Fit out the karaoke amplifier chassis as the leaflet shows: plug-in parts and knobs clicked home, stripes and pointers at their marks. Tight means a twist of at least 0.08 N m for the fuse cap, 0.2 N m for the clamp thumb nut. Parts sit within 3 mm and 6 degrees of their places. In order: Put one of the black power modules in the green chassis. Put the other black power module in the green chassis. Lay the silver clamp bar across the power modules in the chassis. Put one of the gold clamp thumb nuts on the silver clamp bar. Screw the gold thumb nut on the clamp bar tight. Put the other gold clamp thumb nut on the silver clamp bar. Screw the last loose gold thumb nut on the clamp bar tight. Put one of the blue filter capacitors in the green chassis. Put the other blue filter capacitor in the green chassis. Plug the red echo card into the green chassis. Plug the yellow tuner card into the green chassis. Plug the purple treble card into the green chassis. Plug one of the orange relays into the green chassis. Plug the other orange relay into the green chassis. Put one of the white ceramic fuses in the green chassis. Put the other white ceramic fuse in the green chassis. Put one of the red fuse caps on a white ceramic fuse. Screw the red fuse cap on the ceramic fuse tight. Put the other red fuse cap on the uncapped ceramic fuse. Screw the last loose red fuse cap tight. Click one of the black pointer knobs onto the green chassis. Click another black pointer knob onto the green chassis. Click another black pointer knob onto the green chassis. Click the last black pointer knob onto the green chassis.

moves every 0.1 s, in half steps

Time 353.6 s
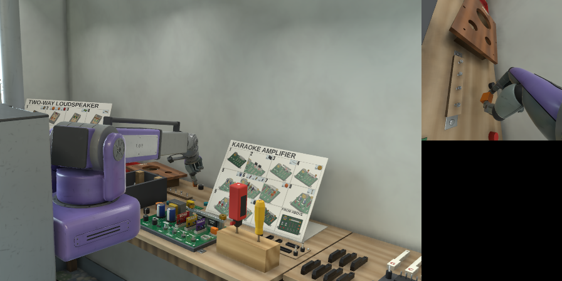C512 R489644732530595503490500600001t515532621i516564623m507532576r492529570l484530560e474592681

R509438406500564498500m500499496r500499496l500500498
R512456392500568498500
R514468386500568498500m500500497r500500496l500501499
R514478384500568500500
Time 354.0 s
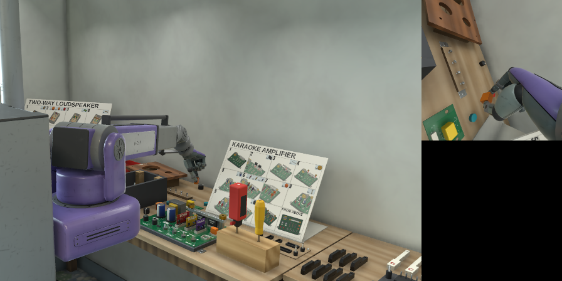C512 R491636711529595490535499594000t515532622i516564623m507532572r492528566l483531557e465584666

R514484382498568500500
R514490380498568498500t503517494m500501498r500501497l501500500
R516496381498568498500
R516498381498566500500
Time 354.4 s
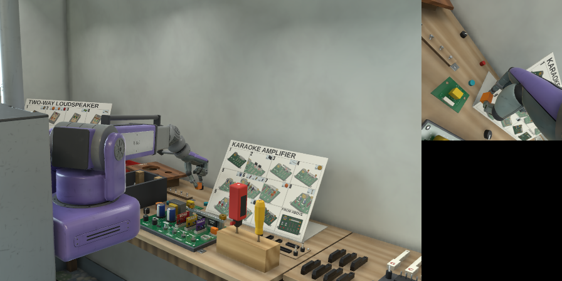C512 R494635687521596479574499568001t516532622i516564623m507533570r492529565l483531556e459582653

R516498381496568500500
R514498380496568500500
R516498381496568500500
R516498381498566500500
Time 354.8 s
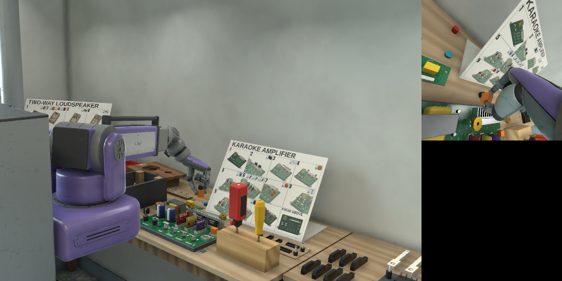C512 R496635663508595471596500528001t516532622i516564623m507533570r492529565l483531556e459582644

R516498381498566500500
R516500379496568500500
R516500379496568500500
R516504379496568500500
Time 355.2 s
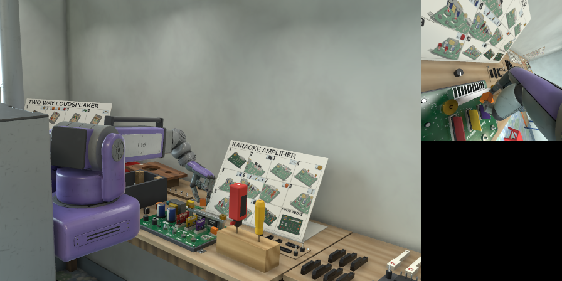C512 R498635640495595471598500482001t516532622i516564623m507533570r492529565l483531556e463582634

R516508377498568502500
R516522383498566502500
R514540392498564502500
R511552418496554500500
